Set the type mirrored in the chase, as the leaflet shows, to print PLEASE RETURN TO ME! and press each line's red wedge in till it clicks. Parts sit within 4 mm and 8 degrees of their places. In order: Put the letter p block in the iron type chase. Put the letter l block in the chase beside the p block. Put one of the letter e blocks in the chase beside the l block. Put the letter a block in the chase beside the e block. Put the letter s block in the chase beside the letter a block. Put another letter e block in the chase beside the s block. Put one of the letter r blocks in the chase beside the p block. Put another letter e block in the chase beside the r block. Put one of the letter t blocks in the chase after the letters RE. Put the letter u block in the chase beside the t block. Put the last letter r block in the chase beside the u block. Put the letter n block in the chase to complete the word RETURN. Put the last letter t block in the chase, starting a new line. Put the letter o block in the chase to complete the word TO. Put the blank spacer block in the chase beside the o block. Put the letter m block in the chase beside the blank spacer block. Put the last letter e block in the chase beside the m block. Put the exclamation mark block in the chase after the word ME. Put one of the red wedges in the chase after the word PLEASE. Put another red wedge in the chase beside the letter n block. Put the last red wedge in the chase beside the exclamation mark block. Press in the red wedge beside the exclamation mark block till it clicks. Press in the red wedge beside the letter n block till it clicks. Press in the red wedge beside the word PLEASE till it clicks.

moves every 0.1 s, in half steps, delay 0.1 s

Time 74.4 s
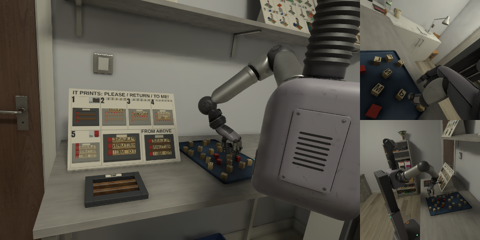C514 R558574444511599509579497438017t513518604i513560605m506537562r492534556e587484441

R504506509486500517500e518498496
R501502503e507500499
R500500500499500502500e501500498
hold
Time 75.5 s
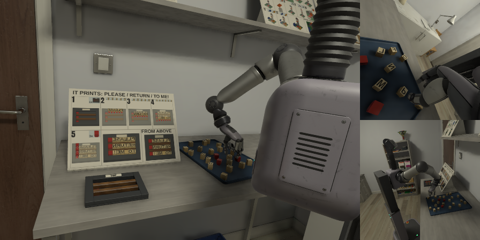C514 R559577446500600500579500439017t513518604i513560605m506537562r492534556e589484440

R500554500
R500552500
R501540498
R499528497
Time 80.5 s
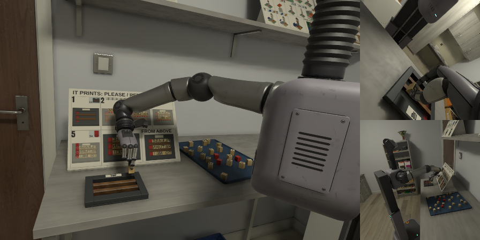C514 R469581414506599484537483409008t513525604i513552605m506538552r492536547e520514423

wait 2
R502498496
hold
R502502496
R499510497499500497500
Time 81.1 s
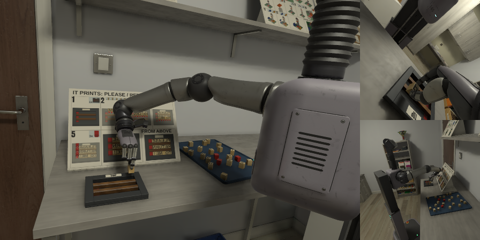C514 R469580414507598484538482409008t513525604i513552605m506538552r492536547e519514423

R500516496
R500518496
R501516498
R502514501
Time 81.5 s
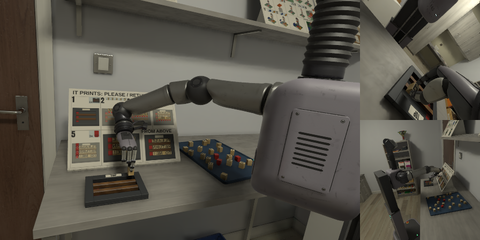C514 R469584413508598483537481409008t513525604i513552605m506538552r492536547e518517422

R502510501
R500508500505500503500
R502510496512500504500
R506512494520500509500
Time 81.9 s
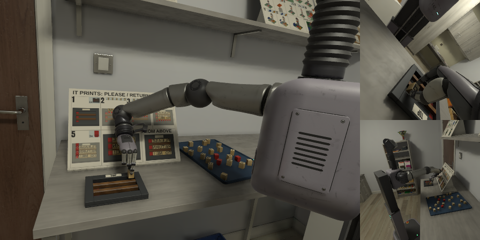C514 R469586414507599485538483409008t513525604i513552605m506538552r492536547e519517422

R509512491522500510500
R508510493520500509500
R506506494513500505500
R502502496507500504500
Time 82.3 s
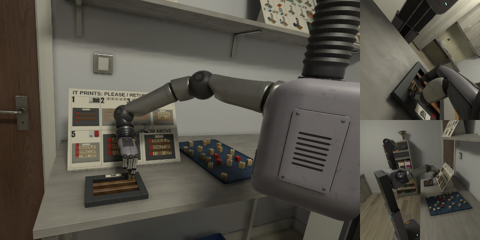C514 R470588413502600498538497408008t513525604i513552605m506538552r492536547e520510423

hold
hold
hold
hold
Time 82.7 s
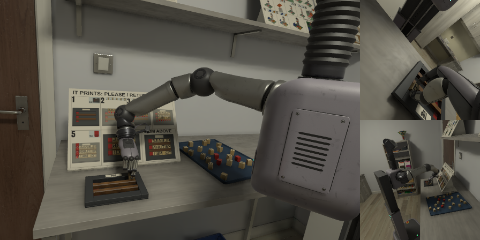C514 R470588413501600499538498408008t513525604i513552605m506538552r492536547e521510424

hold
R502498496
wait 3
Rt500506498i501494498
Rt500501500i500499500
Rt500499500i500502500
Rt500497500i500503500
Rt500496500i500504500
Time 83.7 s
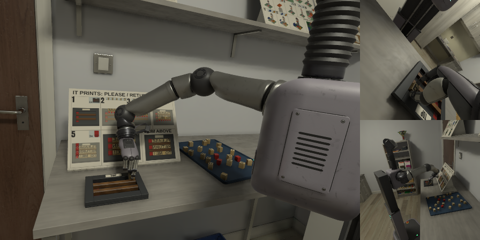C514 R470588413501600499538498408010t513523605i513554606m506538552r492536547e521509424

Rt500495500i500505500m500500502r500499502
Rt500498500m500499506r500499504
Rm500498506r500498506
Rm500499506r500499505
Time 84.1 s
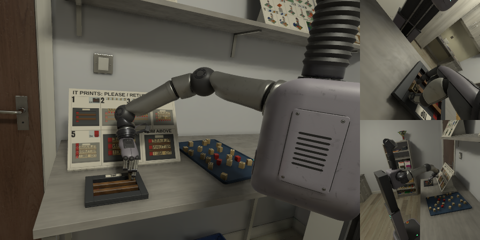C514 R470588413501600499538498408016t512519605i513559606m506537556r492535549e521509424

Rm499500505r500499504
Rr500500503
hold
R501496498m500500501
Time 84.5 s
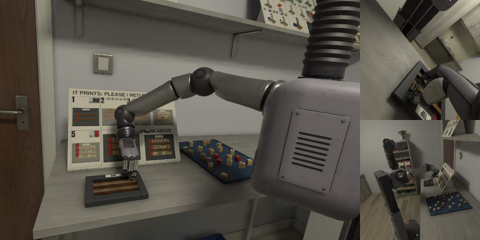C514 R470588413501600499538498408016t512520605i513560606m505537562r492534555e521509424

R501492498
R501484498
R501474498
R504458497500514500500
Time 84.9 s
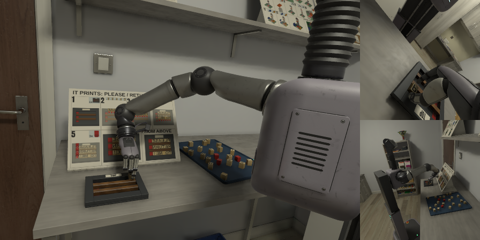C514 R470586413501600499538498408016t512520605i513560606m505537562r492534555e521508424

R507440499499538502500
R511436501496564503500
R515444506495584504500
R518458512495596504500
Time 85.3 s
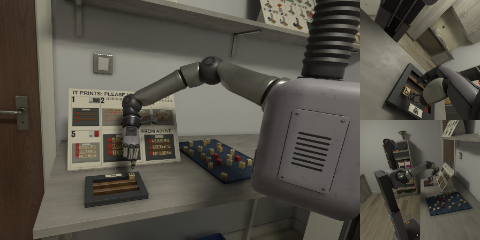C514 R471576414499600497506497400016t512520605i513560606m505537562r492534555e530497430

R517470518495600504500
R518476526497600505500
R521480532499600506500
R525484538500600504500
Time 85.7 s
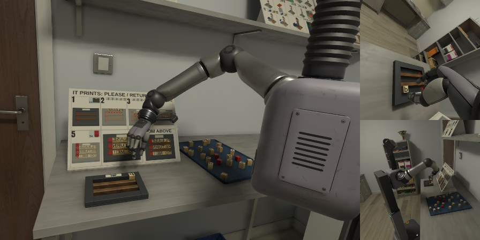C514 R474572419494600498447495415016t512520605i513560606m505537562r492534555e547487437

R529486543500602504500
R533488548502602505500
R539490553504600505500
R547492557504600505500
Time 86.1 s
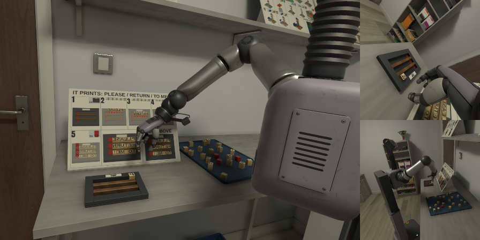C514 R480570427491600503408493462016t512520605i513560606m505537562r492534555e559478436

R554492561505600503500
R562494563506600501500e524458472
R568494564506600501500
R575496563505602498500
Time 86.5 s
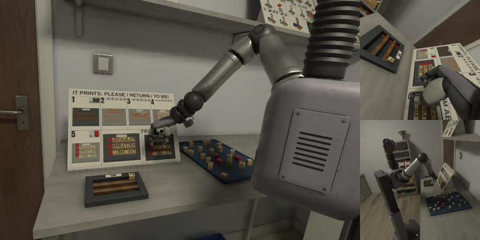C514 R492569440494599510405491530016t512520605i513560606m505537562r492534555e564471432

R582498563505602498500
R588498559506600497500
R597498557505600496500
R603498553503600495500e488482475
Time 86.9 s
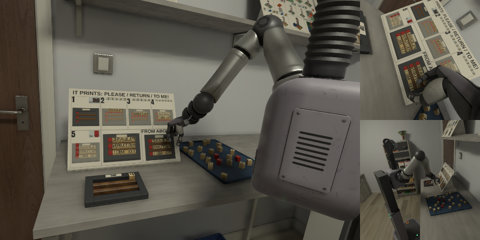C514 R506569450502599513435491575016t512520605i513560606m505537562r492534555e564465426

R609500550503602495500e492488482
R612502545501602494500e492494489
R617502540501600494500e496498495
R618502534499600493500e504500502
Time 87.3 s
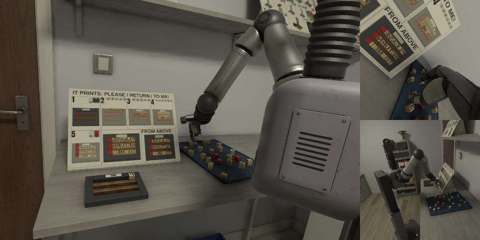C514 R527569458512599509491492599016t512520605i513560606m505537562r492534555e564464424

R622504532498600495500
R623506528497602496500
R624508524496602498500
R625510522494600499500
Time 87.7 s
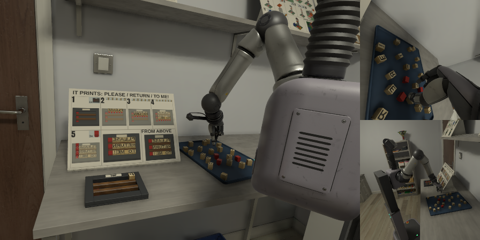C514 R549570463516599498551493586016t512520605i513560606m505537562r492534555e568465426

R626510520493600501500
R624514519495598502500e541520525
R621516520495596504500e517518518
R608518520495584504500e505518516
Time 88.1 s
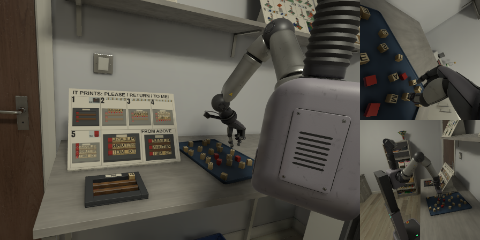C514 R574573467508599485594498535016t512520605i513560606m505537562r492534555e575468431

R592518520498570504500e499520518
R565516515498550504500e499520518
R538510509501528503500
R514506503502512501500
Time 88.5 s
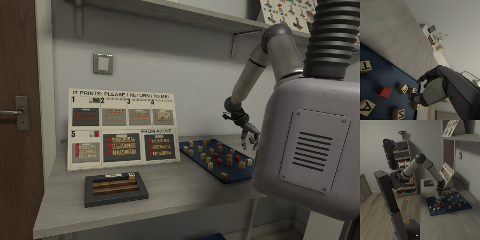C514 R585576469501598482600500508016t512520605i513560606m505537562r492534555e575471433

R503502499
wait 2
R500498500
hold
R499496497
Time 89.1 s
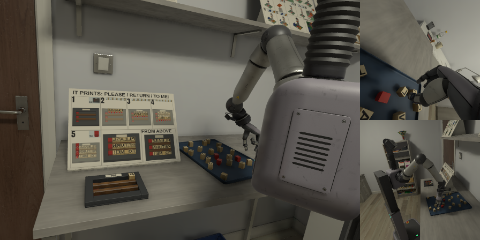C514 R585576469501599483600500506016t512520605i513560606m505537562r492534555e575471433

hold
R499498497
hold
R499510497t500499500i500501500
R499530493
R499546488
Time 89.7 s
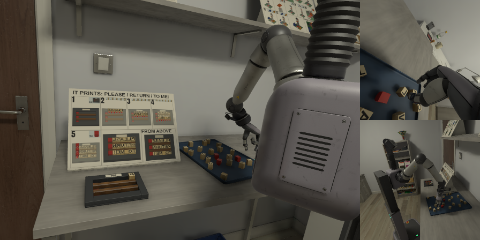C514 R585578469501599483600500506017t512519605i513560606m505537562r492534555e574472434

R500552487
R499546488
R500534491
R500522496
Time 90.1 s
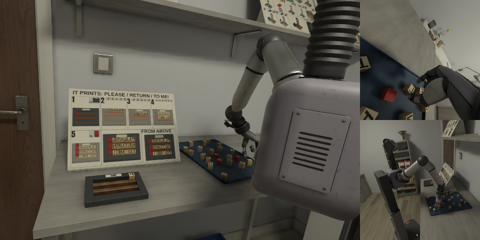C514 R585586467501599483600500506017t512519605i513561606m505537562r492534555e573478438

R499512497
R499506497
hold
hold
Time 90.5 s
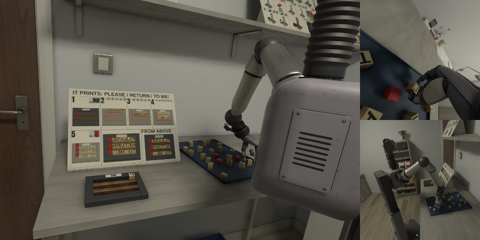C514 R585589467501599483600500506017t512519605i513561606m505537562r492534555e573479439

hold
Rt500505500i500494500
hold
Rt500505500i500493500
Rt500505500i500493500
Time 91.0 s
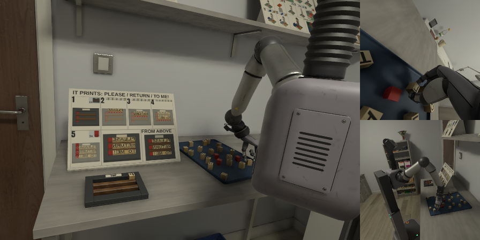C514 R585589467501599483600500506010t512523605i513555606m505537562r492534555e573479439

Rt500504500i500493500
Rt500501500i500496499
Rt501506498i501493497m500500499r500500499
Rt501511497i502490496m500500497r500500497
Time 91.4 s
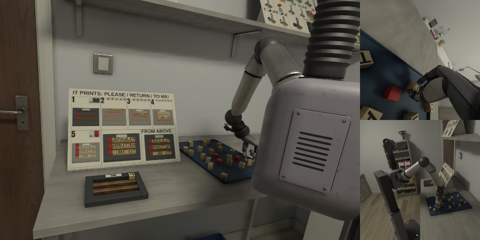C514 R585589467501599483600500506008t512523605i513552605m505537562r492534555e573479439

R499494497t502513496i502489496
R499484497t501513496m500500497
R499470497m500500497r500500498
R499460497t501512497i502489497r500500498
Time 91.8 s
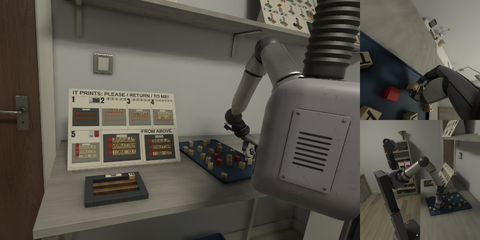C514 R585585467501599483600500506007t513524604i513552605m505537558r492534552e573477438

R479454489500490500500m500500497r500500498
R446456473499476502500e476458464
R407462454498458504500i501488496m500500498r500500498
R376472440499444506500m500500498
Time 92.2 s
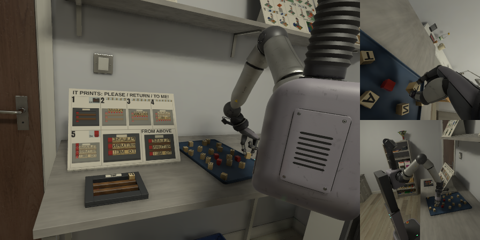C514 R577579463502599483598501519007t513525604i514552606m505537556r492534550e570470432

R359480433497436505500
R351486431497434505500m500500498r500501498
R349490430497432505500e431486460
R347492429494432506500e431492460
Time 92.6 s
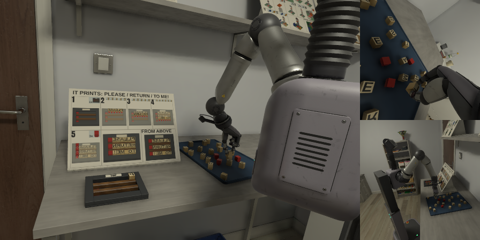C514 R549576450507598484580505560007t513524605i513552606m505537553r492535547e558465424

R347496429494432506500
R347496426494432506500m500501499r500501499
R346498428494432506500
R346498428493432505500
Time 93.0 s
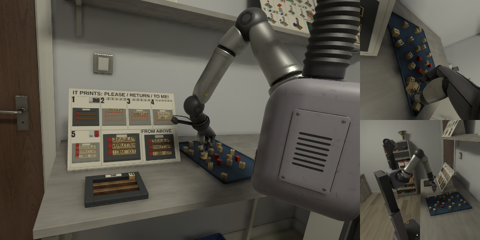C514 R525575439511598484553508585008t513524605i513552606m505538553r492536547e546466418

R347500429494432503500e435520469
R346502428492430502500e435524469
R346504428492430502500e435532469
R346506428492432502500e437538473
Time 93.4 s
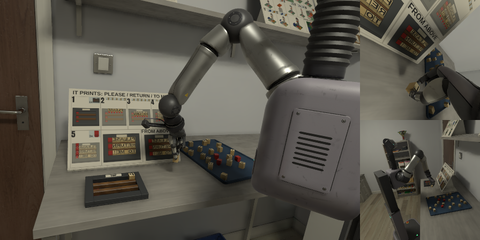C514 R495576425517597486508513599008t513524605i513552606m505538552r492536546e534470412

R351508431494434503500
R360510436495438502500
R377514445495446502500
R401518456496456500500
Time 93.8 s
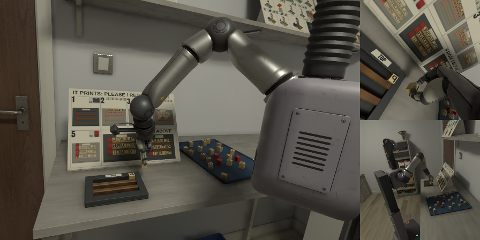C514 R474578416522597489475516596008t513524605i513552606m505538552r492536546e524478408

R430518469497468501500
R461512484
hold
R496500498499498502500
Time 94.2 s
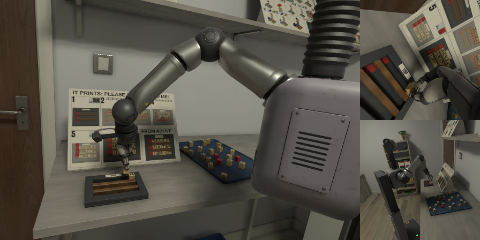C514 R465581412523597491462517591008t513524605i513552606m505538552r492536546e520484407

hold
R500500500
hold
hold
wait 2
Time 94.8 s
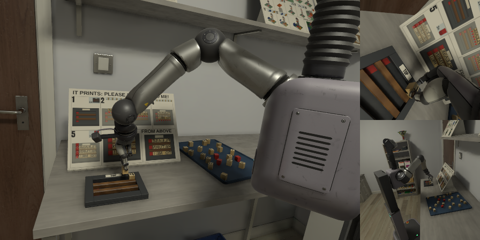C514 R464581412523597491462518591008t513524605i513552606m505538552r492536546e520484407

hold
R502504501505500503500
R504512502509500505500
R504518502
R503518499
R502516501
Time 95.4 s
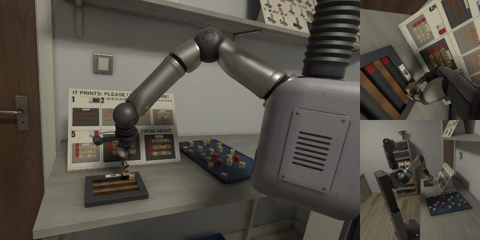C514 R465583412521598494461514591008t513524605i513552606m505538552r492536546e518485405

R502514501502500501500
R502510501504500502500
R500508500510500503500
R505510496517500507500e487498461
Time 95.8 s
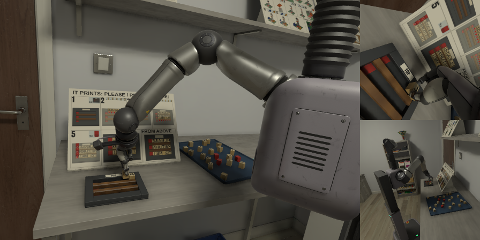C514 R465586413520598496461511592008t513524605i513552606m505538552r492536546e517486404

R507512492522500510500
R507512492522500510500
R506510494517500507500e489506474
R504506497512500504500e494506490
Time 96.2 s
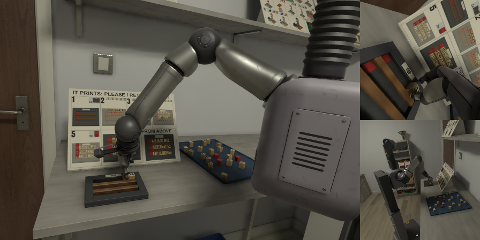C514 R465588412515599507461499592008t513524605i513552605m505538552r492536546e515486397

hold
R501500498
R501500498500500500500
hold
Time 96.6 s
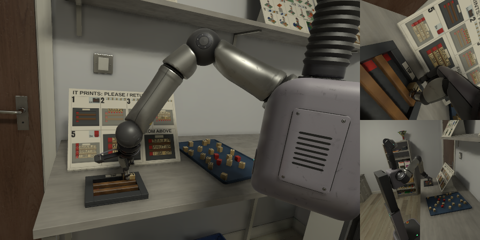C514 R466588412514598511461495592008t513524605i513552605m505538552r492536546e514487397

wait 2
Rt500506498i501494498
Rt500499500i500499500
Rt500498500i500501500
R501498498t500497500i500503500
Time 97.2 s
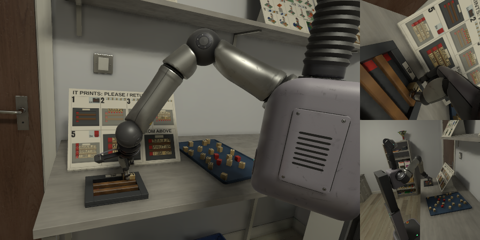C514 R466588412514598511461496592010t512523605i513553606m505538552r492536546e514487397

Rt500496500i500504500
Rt500495500i500506500m500500502r500499502
Rm500497504r500499504
Rm500498506r500499504
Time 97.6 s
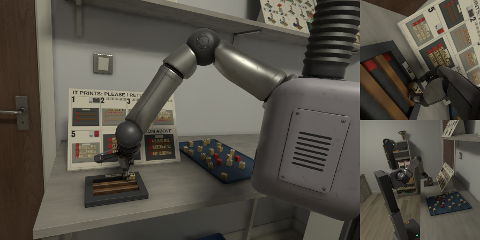C514 R466588412514598511461496592017t512518604i513559606m505536555r492535549e514487397

Ri500501500m500499506r500499505
Rt501501500m500500505r500499505
Rm500500502
Rt500502500m500500502r500500503
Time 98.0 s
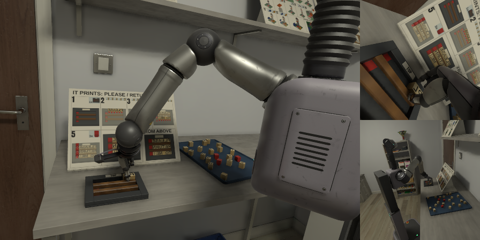C514 R466588412514598511461496592017t513518604i513560606m505536560r492534554e514487397

R501496498i500499500
R501492498
R501484498m500501501
R501474498m500501501
R514458503499506502500
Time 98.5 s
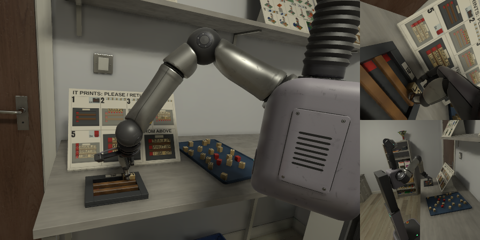C514 R466587412514598511461496592015t512520604i513559606m505536562r492534555e515485397

R537438515499516506500
R569430533498528512500
R599434549496540516500e568422521
R620450565497548519500
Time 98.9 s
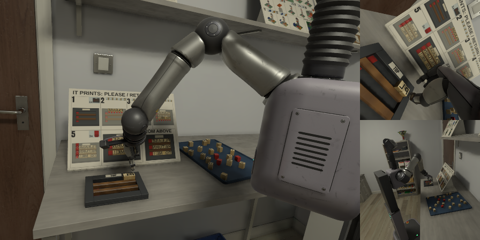C514 R475575417509599508475495597015t512520604i513559606m505537562r492534555e524474400

R629464577497552519500
R628474587498554520500
R623482596498552520500
R617488604499550518500
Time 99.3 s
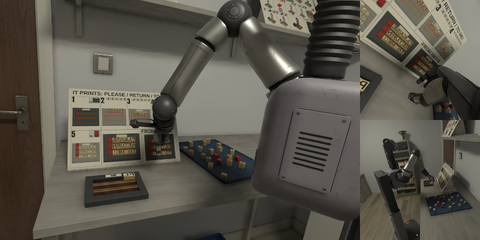C514 R497570432498600505507495600015t512520604i513559606m505537562r492534555e537464406

R608494611500546516500e561484542
R600500618501544514500
R587504624501540514500
R573510626502534513500
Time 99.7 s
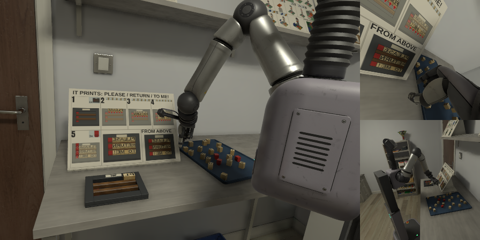C514 R513570450490599506532498595015t512520604i513559606m505537562r492534555e548463415

R559516623501526510500
R544524608502520505500
R529528586501514503500
R517526557501510503500
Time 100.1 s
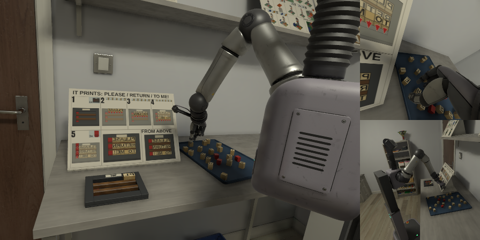C514 R523573471485599507546500589015t512520604i513559606m505537562r492534555e552468425

R507518529
R503508511502502501500
hold
hold
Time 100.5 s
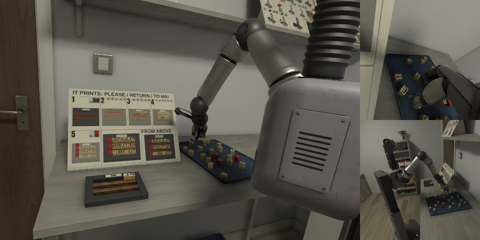C514 R525576477485599508549500587015t512520604i513559606m505537562r492534555e552470427

hold
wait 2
R495518502t500499500i500501500
R491538504
R490552506
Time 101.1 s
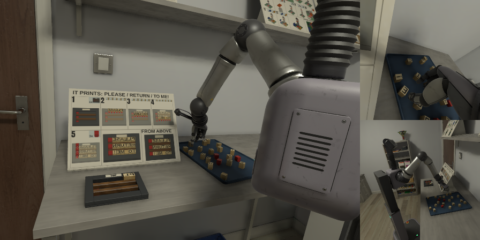C514 R524579478485599508549500587016t512519604i513560606m505537562r492534555e550473428

R490552506
R492540502
R496528500
R497516496
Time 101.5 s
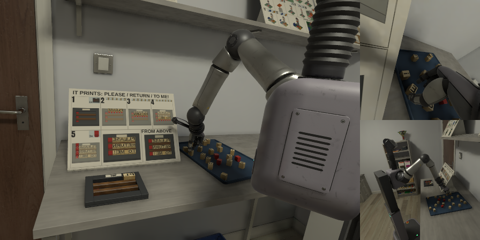C514 R523588479485599508549500587017t512519604i513560606m505537562r492534555e546479431

R499508497
hold
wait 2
Rt500505500i500493500
hold
